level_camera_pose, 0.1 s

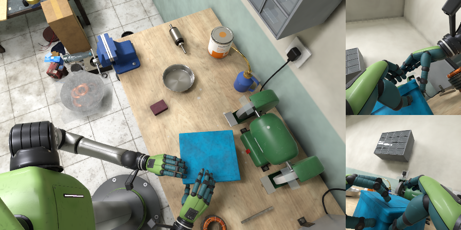R 77 835 69, 21 47 86, 43 -83 35, 96, tips 15 -12 123, 21 106 124, 4 106 125, -13 107 122, -28 104 102. L 26 860 88, 94 25 -23, -24 97 7, 41, tips 15 -19 124, 21 -75 125, 4 -76 125, -12 -76 122, -27 -78 109. Camera 953, 0 93 36, 100 1 0
R519709267521547586543417535096t500500500i500500500m500500500r500500500l500500500 L506715272594525477476597507041t500500500i500500500m500500500r500500500l500500500

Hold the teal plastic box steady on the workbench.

R519709268521547586544417535096 L507715272m500500499
